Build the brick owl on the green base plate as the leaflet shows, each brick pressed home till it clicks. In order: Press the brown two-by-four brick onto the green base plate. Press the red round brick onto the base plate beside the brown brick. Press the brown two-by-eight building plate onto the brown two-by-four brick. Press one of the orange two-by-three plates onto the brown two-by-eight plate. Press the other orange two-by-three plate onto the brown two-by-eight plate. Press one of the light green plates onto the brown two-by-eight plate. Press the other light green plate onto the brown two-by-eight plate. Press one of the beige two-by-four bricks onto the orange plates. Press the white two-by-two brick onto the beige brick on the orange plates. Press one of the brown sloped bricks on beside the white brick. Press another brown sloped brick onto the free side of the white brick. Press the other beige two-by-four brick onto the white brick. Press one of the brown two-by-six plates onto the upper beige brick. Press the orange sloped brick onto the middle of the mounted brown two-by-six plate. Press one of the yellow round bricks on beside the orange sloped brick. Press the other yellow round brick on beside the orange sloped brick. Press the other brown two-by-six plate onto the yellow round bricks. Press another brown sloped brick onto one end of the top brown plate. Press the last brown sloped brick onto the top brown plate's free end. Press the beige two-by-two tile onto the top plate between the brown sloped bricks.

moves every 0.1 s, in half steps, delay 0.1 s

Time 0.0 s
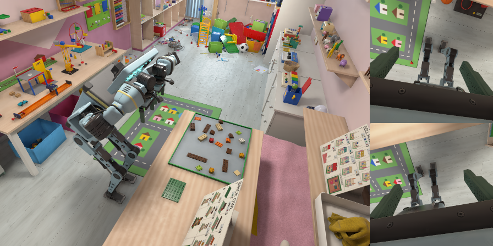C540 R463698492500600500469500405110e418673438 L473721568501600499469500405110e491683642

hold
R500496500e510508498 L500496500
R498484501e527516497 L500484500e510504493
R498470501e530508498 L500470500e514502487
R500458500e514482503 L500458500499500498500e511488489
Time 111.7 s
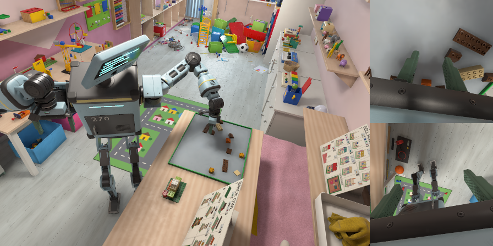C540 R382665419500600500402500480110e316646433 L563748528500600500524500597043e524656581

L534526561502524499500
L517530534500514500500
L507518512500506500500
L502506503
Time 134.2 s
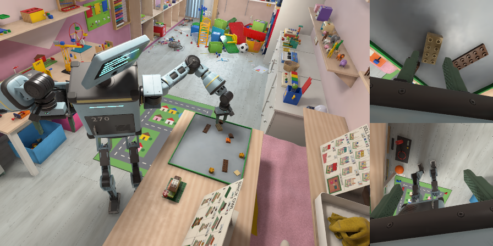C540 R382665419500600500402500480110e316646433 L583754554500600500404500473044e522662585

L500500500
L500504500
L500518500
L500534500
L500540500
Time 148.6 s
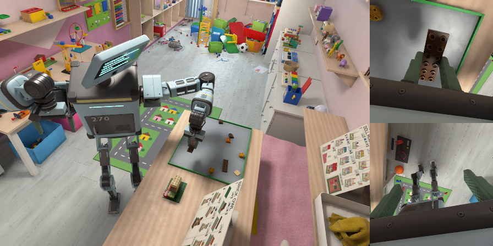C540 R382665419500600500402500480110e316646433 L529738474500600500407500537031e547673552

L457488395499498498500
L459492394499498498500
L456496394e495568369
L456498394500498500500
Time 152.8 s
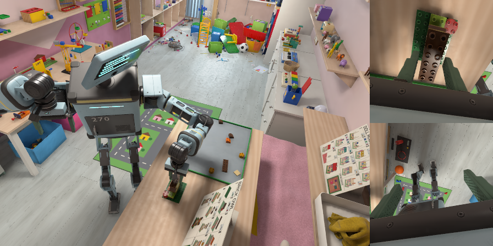C540 R382665419500600500402500480110e316646433 L508744423500600500405500533044e541706490

L502476499
L504456502500504500496e505474497
L517452518500510500500e517458518
L535458540500514500500e527456542
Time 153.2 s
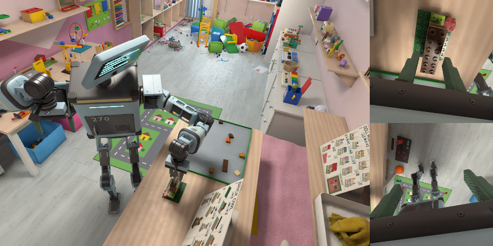C540 R382665419500600500402500480110e316646433 L508737423500600500406500535040e542703490

L554476564500520500500
L567494579501528502500
L575504584501530502500
L577508587500532500500
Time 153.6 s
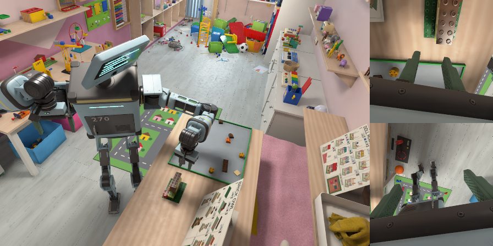C540 R382665419500600500402500480110e316646433 L521733437500600500413500550040e548696504

L575512588500534500500
L574512587500534500500
L575514584500534500500
L576516586503536501500
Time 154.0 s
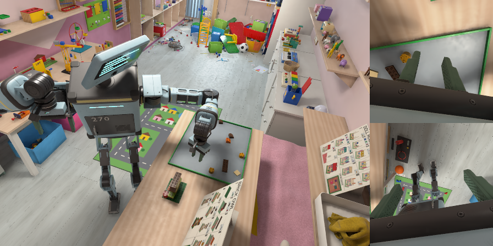C540 R382665419500600500402500480110e316646433 L537736456500600499428501570040e552687529

L574518587503536501500
L573518585500536500500
L573516585500536500500
L576516586500536500500
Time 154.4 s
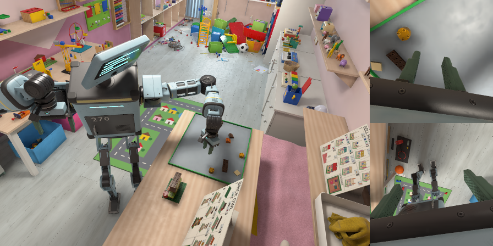C540 R382665419500600500402500480110e316646433 L553739474500600500450500586040e548676548

L576518586500536500500
L575518584500536500500
L576518586500536500500e478486541
L574518587500534500500e481494534
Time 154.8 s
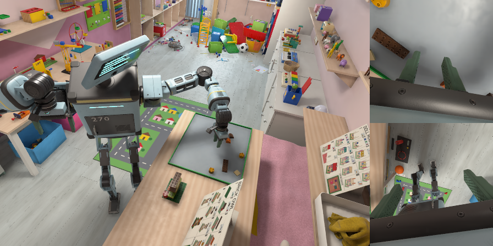C540 R382665419500600500402500480110e316646433 L570743492500600500474500597040e542668560

L573518585500532500500e486498527
L575518584500532500500
L574522582500530500500
L568528576502528499500
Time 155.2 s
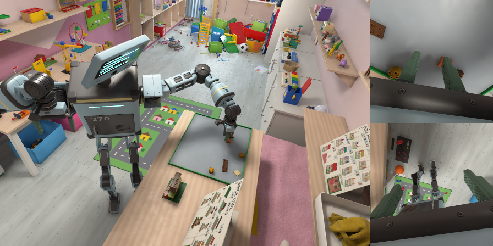C540 R382665419500600500402500480110e316646433 L586747511499600500497500600040e539667566

L547532553501520497500
L524532530499512498500
L510522513500506500500
hold
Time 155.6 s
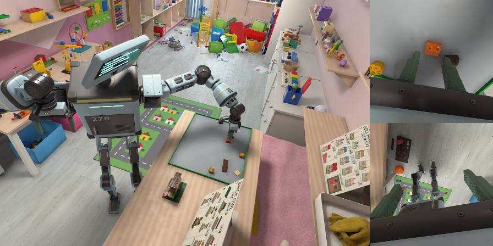C540 R382665419500600500402500480110e316646433 L595754521500600500510500599040e540670566

hold
hold
hold
L500518500
L498534501
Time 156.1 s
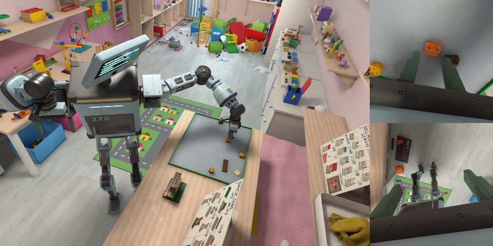C540 R382665419500600500402500480110e316646433 L595754521500600500511500599040e540670566

L497540499
L499538498
L500530500
L500522500
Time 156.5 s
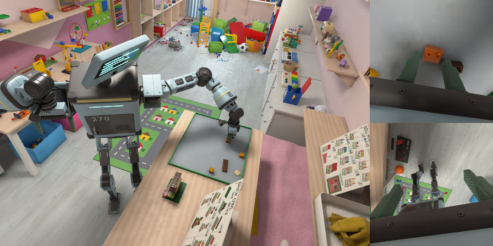C540 R382665419500600500402500480110e316646433 L595762521500600500511500599040e541672564

L500514500
L500508500
hold
hold
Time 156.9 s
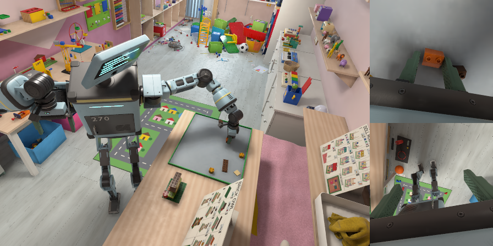C540 R382665419500600500402500480110e316646433 L595765521500600500511500599040e542673563

L500500500500500500460
hold
hold
hold
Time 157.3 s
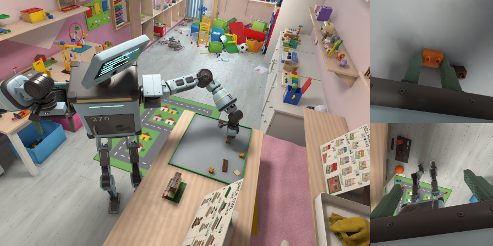C540 R382665419500600500402500480110e316646433 L595766521500600500511500599031e542673562

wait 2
L500476500
L499450498500498500500
L489438490500486500500
L480440477500474500500
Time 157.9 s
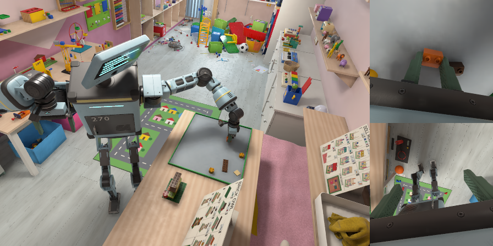C540 R382665419500600500402500480110e316646433 L595760520500600500510500599030e541671564

L469450463500466500500
L461466453500462500500e495490503
L456478449500462500500e499496498
L456484449500462500500
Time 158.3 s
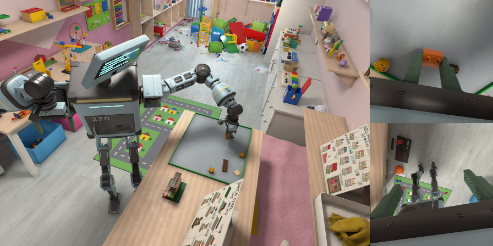C540 R382665419500600500402500480110e316646433 L589750513500600500487500599030e539667566

L457486451501462502500
L458488453501462502500
L458490453500460500500
L459490454500460500500
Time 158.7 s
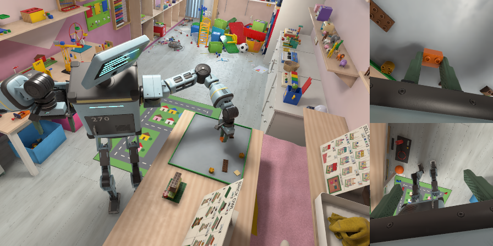C540 R382665419500600500402500480110e316646433 L579746503500600500459500591030e540666564

L459488454500462500500
L462488455500462500500
L462490455500460500500
L462490455500460500500
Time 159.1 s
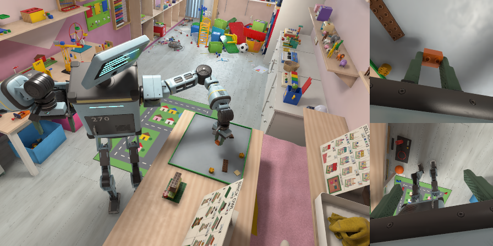C540 R382665419500600500402500480110e316646433 L570744493500600500435500576030e542666561

L461490458500462500500
L464490458500462500500
L463490457500462500500
L463488457500462500500
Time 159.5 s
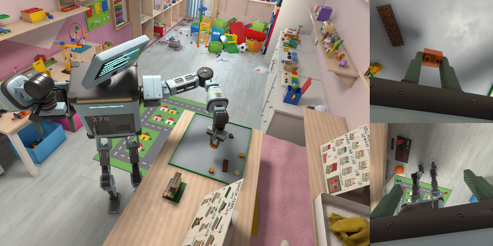C540 R382665419500600500402500480110e316646433 L562741484500600500416500554030e544668556

L463488457500462500500e515526475
L464490458500462500500
L464490458500462500500
L464492458500462500500
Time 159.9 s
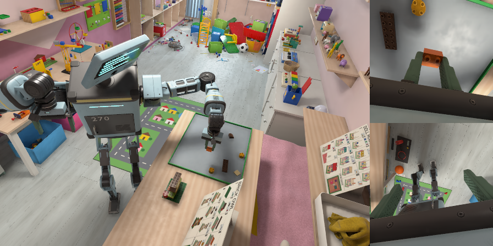C540 R382665419500600500402500480110e316646433 L554739475500600500404500528030e547673550

L466490457500460500500
L464490458500460500500
L463488457500462500500
L463488457500462500500
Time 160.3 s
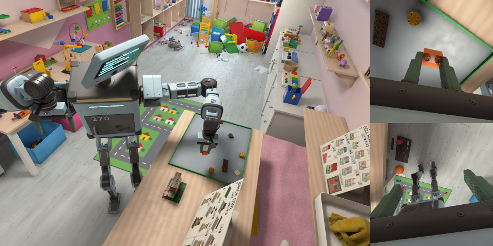C540 R382665419500600500402500480110e316646433 L546737466500600500400500499030e550679542

L463490457500462500500
L463492457500462500500
L461492458500462500500
L462492455499462498500
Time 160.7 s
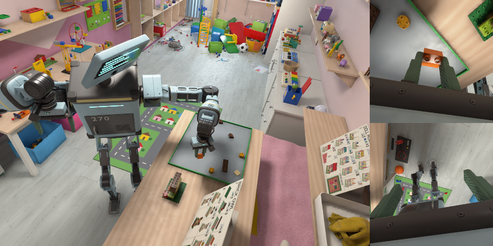C540 R382665419500600500402500480110e316646433 L538734456500600500404500471030e552686532

L461492453499462498500
L459494454500462500500
L459496454500462500500
L458496453500460500500
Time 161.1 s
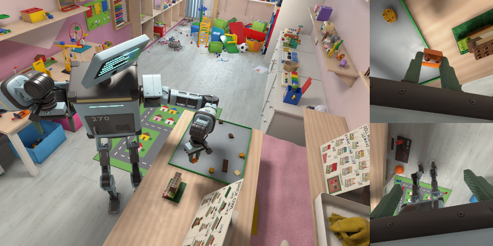C540 R382665419500600500402500480110e316646433 L529733447500600500416500445030e551693519

L459498450500462500500
L457498451500462500500
L455500447499462498500
L454500446499462498500e480504435
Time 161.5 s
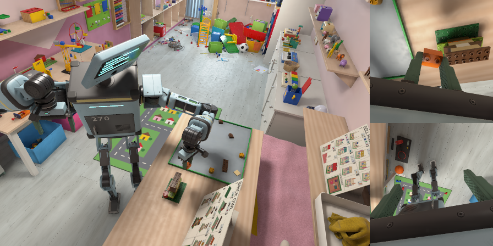C540 R382665419500600500402500480110e316646433 L520732436500600501436500423030e548699505

L453506447500462500500e480496438
L455512450498464501500e480494447
L467522464498472501500e486494464
L483524480500482500500e492498482
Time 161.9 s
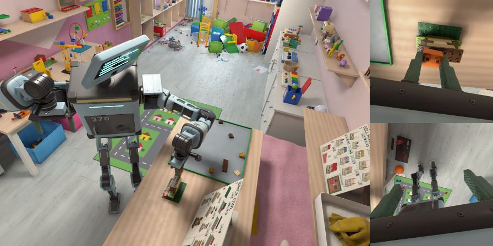C540 R382665419500600500402500480110e316646433 L510733425500600500459500409030e543699492

L493516492500492500500
hold
L500502500
hold
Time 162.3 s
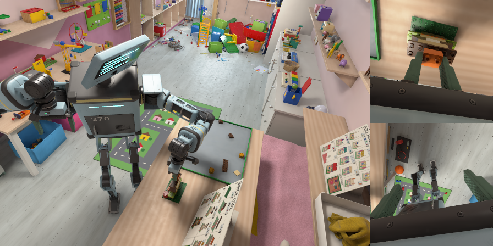C540 R382665419500600500402500480110e316646433 L508737422500600500467500406030e542699489

L500502500
L500506500
L502512499497500499500
L502512499
L500508500
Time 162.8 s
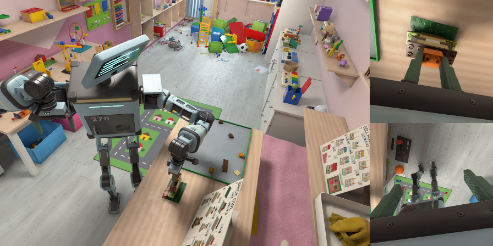C540 R382665419500600500402500480110e316646433 L508738422500600499467500406030e542699489

hold
hold
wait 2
L498500501
hold
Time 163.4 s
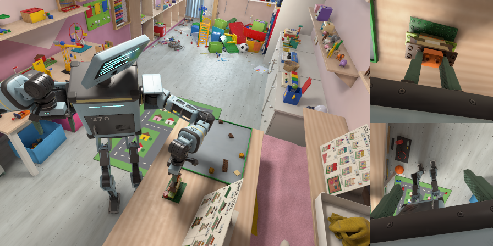C540 R382665419500600500402500480110e316646433 L508739422500600499467499406030e542700490

L498502501
hold
L500502500
L503502501
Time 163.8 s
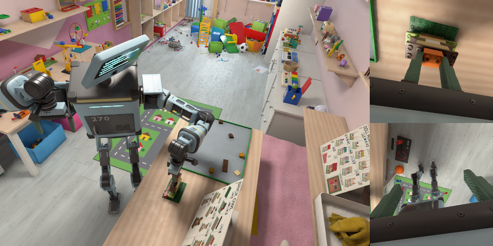C540 R382665419500600500402500480110e316646433 L507740422500600499467499406030e542700490

L504504500
L502508499
L500516500
L500520500
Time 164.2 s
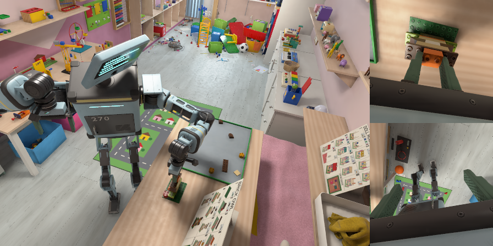C540 R382665419500600500402500480110e316646433 L508740422500600499467499406030e542700490

L500522500
L500520500
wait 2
L500510500
L500502500503500501513
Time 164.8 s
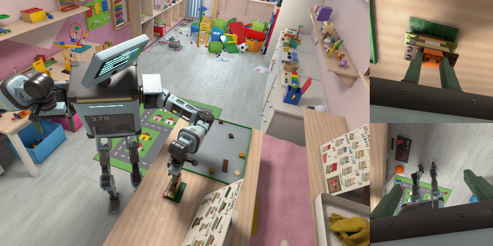C540 R382665419500600500402500480110e316646433 L508741422501600498467499406030e542701490

L500500500
L500500500500500500500
L498498501
L500494500
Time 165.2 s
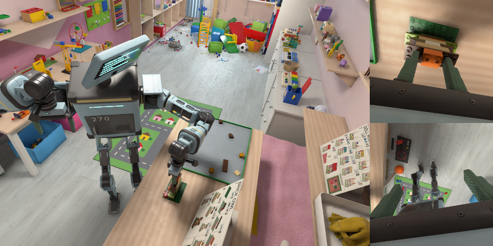C540 R382665419500600500402500480110e316646433 L508741422500600499467499406043e542701490

L499476498
L502458499500502500500
L511448507500512500500
L523450516500522500500
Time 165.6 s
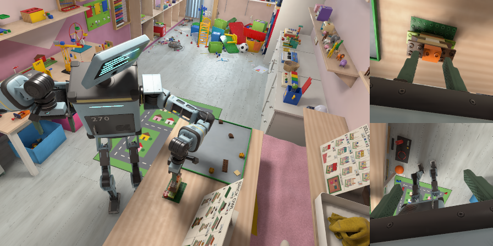C540 R382665419500600500402500480110e316646433 L508735422500600499466499406043e542699489

L538464526500530500500
L550480531502534499500
L555494535503536501500
L552502534501538502500
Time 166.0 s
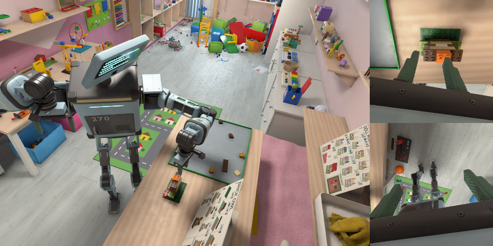C540 R382665419500600500402500480110e316646433 L517728428501600499445500416043e545695495

L551504532500536500500
L549504532500536500500
L549506532501536502500
L548506530501536502500
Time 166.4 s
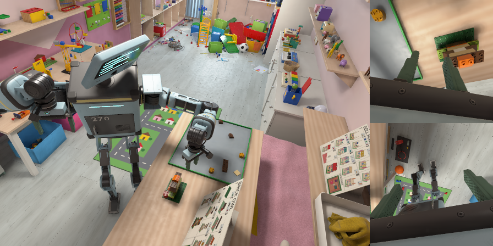C540 R382665419500600500402500480110e316646433 L528729435500600500424499435043e549693506

L549508532502536499500
L546512531502536499500
L545516529500536500500
L544518528500536500500
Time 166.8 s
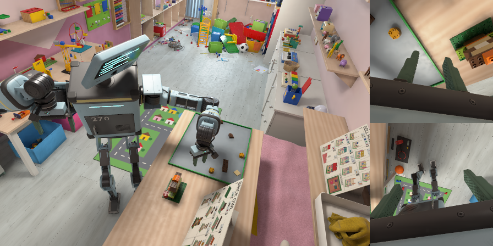C540 R382665419500600500402500480110e316646433 L538731441500600500410500457043e551691515

L545522529500536500500
L542526529500536500500
L541532527500536500500
L541536527500538500500
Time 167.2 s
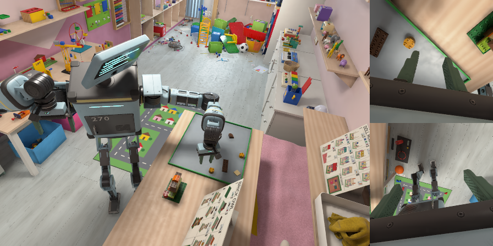C540 R382665419500600500402500480110e316646433 L548736447500600500401500483043e552689523

L538538526500536500500
L538544526498536501500
L535550524498536501500
L533552520500532500500
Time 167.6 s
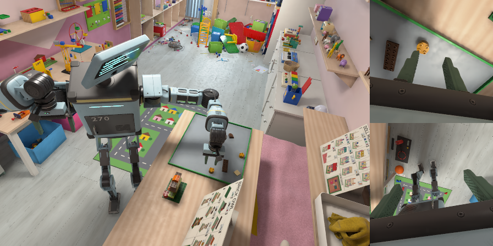C540 R382665419500600500402500480110e316646433 L557745453500600500401500511043e552688529

L522544515500524500500
L512536509500516500500
L505520504
hold
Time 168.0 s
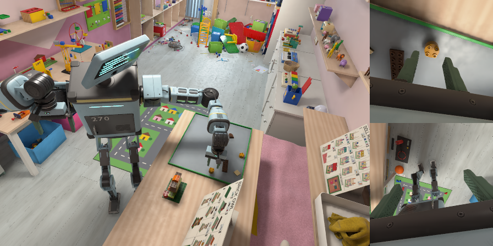C540 R382665419500600500402500480110e316646433 L561754456499600500404499526043e552688531

hold
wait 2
L497516499
L497532499
L498540501
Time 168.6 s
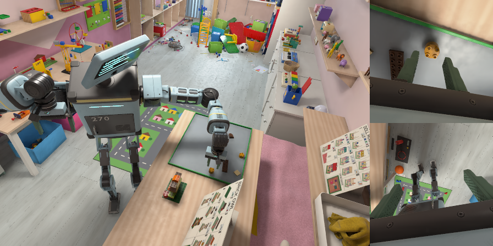C540 R382665419500600500402500480110e316646433 L561755456500600500404500526043e551688531

L500538500
L500532500
L498526501
L498516501
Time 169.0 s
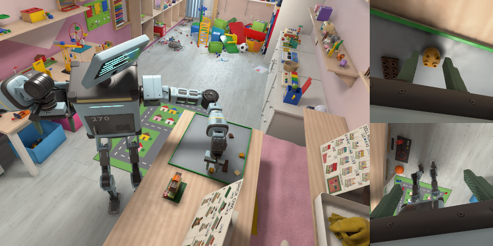C540 R382665419500600500402500480110e316646433 L560763456500600500404500526043e551690530

L500508500
hold
hold
L500500500499502498460
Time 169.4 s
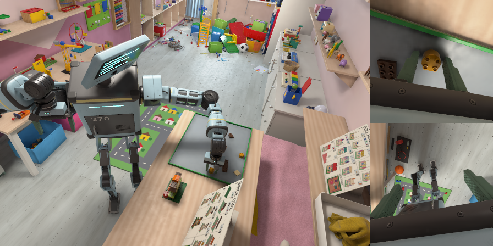C540 R382665419500600500402500480110e316646433 L560766456500600500404500526043e551691530

L500500500499502498460
L500500500500500500460
L500500500500498500469
L500500500500500500500
